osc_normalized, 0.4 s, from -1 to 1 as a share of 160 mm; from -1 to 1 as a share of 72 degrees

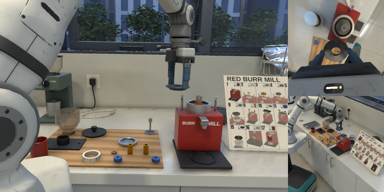R 552 315 1049, 0 0 -100, 3 -100 0, 77. Base. Camera 154 -308 1158, 39 90 -21, 92 -39 2

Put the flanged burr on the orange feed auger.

[0.387, -0.179, -0.043, 0.000, 0.000, 0.000, -0.16, 0.000, 0.000, 0.000]
